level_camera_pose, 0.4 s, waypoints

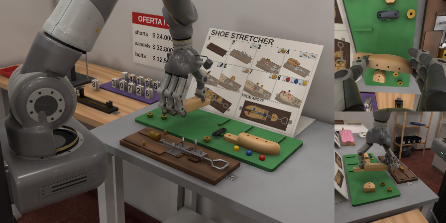R 67 456 1160, 10 99 2, -70 9 -71, 104, tips 0 -65 176, 30 52 178, 0 62 178, -30 70 178. Camera 547, 0 39 92, 100 -1 0
R517614540510599502430509429104t500500500i500500500m500500500r500500500

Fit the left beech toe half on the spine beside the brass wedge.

R503612523509600495401508487089t500512500i500501500m500489500r500488501
